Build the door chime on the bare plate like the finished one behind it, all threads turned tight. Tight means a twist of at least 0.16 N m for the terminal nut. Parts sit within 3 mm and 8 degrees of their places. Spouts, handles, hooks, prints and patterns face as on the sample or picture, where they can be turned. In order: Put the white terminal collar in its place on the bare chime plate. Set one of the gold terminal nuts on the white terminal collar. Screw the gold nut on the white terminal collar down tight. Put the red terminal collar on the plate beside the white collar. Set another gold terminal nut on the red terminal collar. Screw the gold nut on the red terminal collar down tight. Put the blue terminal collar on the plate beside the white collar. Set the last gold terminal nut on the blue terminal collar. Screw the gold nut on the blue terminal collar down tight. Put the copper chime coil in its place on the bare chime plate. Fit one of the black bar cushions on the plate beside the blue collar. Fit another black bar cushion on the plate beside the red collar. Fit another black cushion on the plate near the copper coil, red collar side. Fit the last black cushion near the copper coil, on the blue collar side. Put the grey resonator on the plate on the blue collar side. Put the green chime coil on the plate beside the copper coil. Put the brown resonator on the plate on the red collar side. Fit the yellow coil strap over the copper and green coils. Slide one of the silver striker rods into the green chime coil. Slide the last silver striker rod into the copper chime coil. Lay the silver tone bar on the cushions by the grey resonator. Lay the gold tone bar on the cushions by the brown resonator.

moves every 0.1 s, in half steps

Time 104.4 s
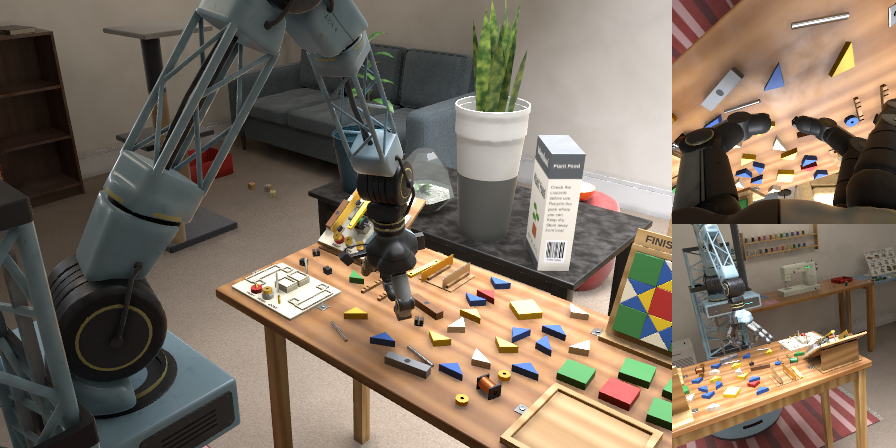C524 R527669519509599508479494598030t500472658i530625657m500525660r470625657e482508459

R602522427499494506500
R604524428499494506500
R602524427499494506500
R602522427499496506500e554526443
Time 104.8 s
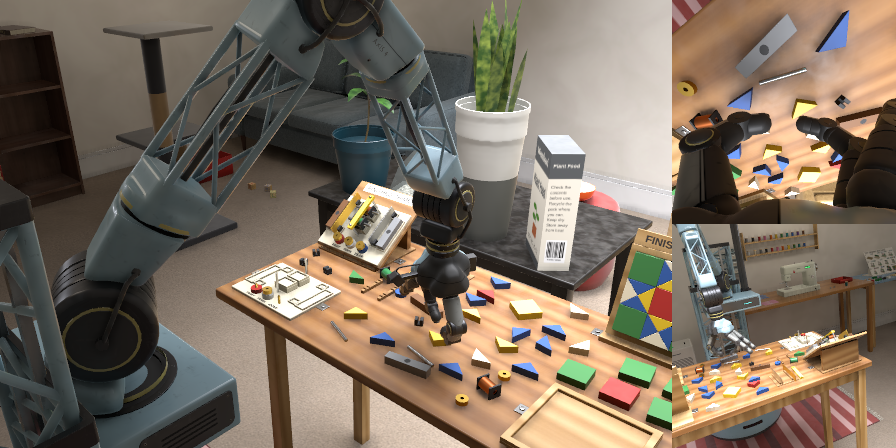C524 R550674503503600508475493597030t500472658i530625657m500525660r470625657e497514448

R602522427499496506500e540524468
R599522430499494506500e531524490
R592522436498494505500e525524502
R574524445498496504500e523522503
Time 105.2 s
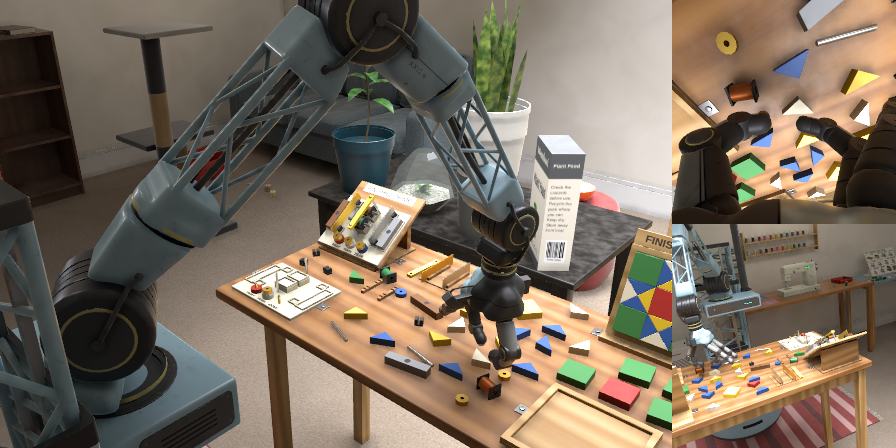C524 R567677491499600507472493596030t500472658i530625657m500525660r470625657e507521445

R551528463e518518499
R526522481e508508497
R510512491
hold
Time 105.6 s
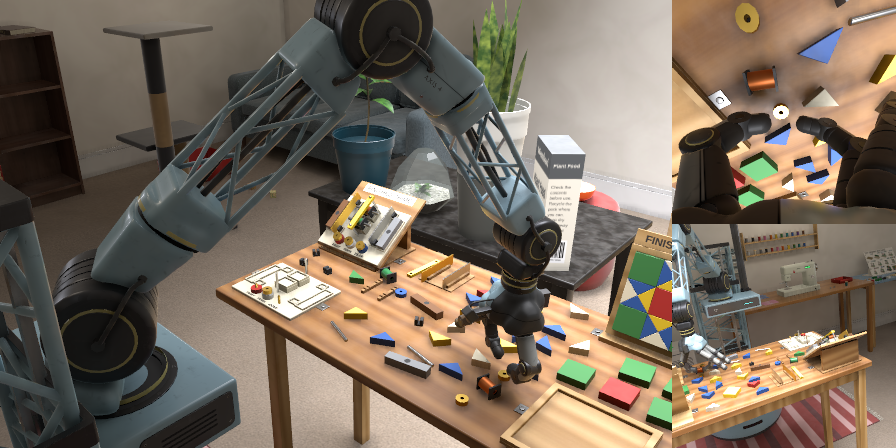C524 R575681485498600507471493596030t500472658i530625657m500525660r470625657e511526445

hold
hold
R499516497
R497530497
